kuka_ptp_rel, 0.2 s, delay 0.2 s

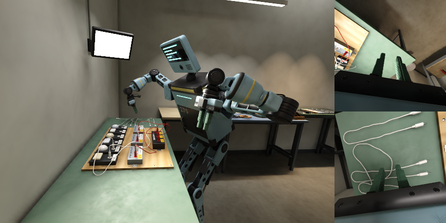R joints 17 116 -20 103 122 -78 22, 305 -540 99, -35 14 -93, 37 93 -1, 27. L joints 148 89 -95 127 -81 102 -139, 367 418 244, 20 1 -98, -3 100 0, 27. Torso joints 413. Base. Camera 849 909 443, -51 -83 -21, -86 51 5

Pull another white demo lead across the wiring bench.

R: PTP_REL {A1 -1.04, A2 -0.84, A3 0.43, A4 -0.20, A5 -0.81, A6 0.54, A7 0.23}
